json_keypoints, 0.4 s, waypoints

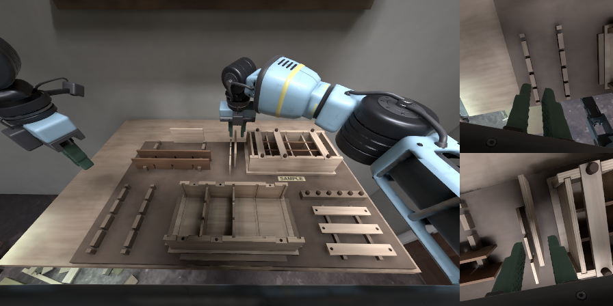R 613 -24 1027, 14 0 -99, -3 -100 0, 30. L 398 338 1109, 1 0 -100, -43 -90 0, 16. Base. Head 0 45. Camera 163 0 1370, 71 0 -70, 0 -100 0
{"right": {"points": [596.1, -23.6, 1146.2, 614.2, 0.7, 1027.4, 612.7, -49.1, 1027.5]}, "left": {"points": [397.5, 338.6, 1229.0, 390.6, 322.2, 1109.0, 406.1, 354.5, 1109.0]}, "base": [0.0, 0.0, 0.000], "head": [0.001, 0.783]}

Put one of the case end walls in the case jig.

{"right": {"points": [600.4, -23.9, 1143.6, 617.9, 0.4, 1024.7, 616.3, -49.4, 1024.8]}, "left": {"points": [402.2, 338.3, 1227.3, 394.6, 321.9, 1107.3, 410.0, 354.2, 1107.3]}, "base": [58.9, -1.1, -0.010], "head": [0.004, 0.782]}
